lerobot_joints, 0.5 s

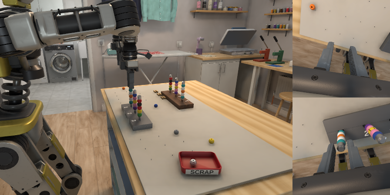R joints 99 2 -106 84 -79 76 78, 420 54 958, 0 0 -100, 1 -100 0, 25. L joints 98 64 -94 108 -85 92 -131, 418 294 1017, 0 0 -100, 9 -100 0, 30. Torso joints 439. Base. Camera 228 -818 1213, 28 90 -33, 96 -29 0
{"right_j1.pos": 99.2, "right_j2.pos": 2.4, "right_j3.pos": -106.2, "right_j4.pos": 83.6, "right_j5.pos": -78.6, "right_j6.pos": 75.6, "right_j7.pos": 77.9, "right_grip.pos": 22, "left_j1.pos": 98.4, "left_j2.pos": 63.8, "left_j3.pos": -94.1, "left_j4.pos": 108.0, "left_j5.pos": -85.4, "left_j6.pos": 92.3, "left_j7.pos": -130.6, "left_grip.pos": 28, "t1.pos": 438.7, "forward.pos": 0.0, "left.pos": 0.0, "turn_left.pos": 0.0}

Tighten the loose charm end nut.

{"right_j1.pos": 96.3, "right_j2.pos": 3.1, "right_j3.pos": -102.8, "right_j4.pos": 83.6, "right_j5.pos": -82.3, "right_j6.pos": 78.7, "right_j7.pos": 10.2, "right_grip.pos": 22, "left_j1.pos": 98.4, "left_j2.pos": 63.7, "left_j3.pos": -94.1, "left_j4.pos": 108.0, "left_j5.pos": -85.4, "left_j6.pos": 92.3, "left_j7.pos": -130.6, "left_grip.pos": 28, "t1.pos": 438.7, "forward.pos": 0.0, "left.pos": 0.0, "turn_left.pos": 0.0}
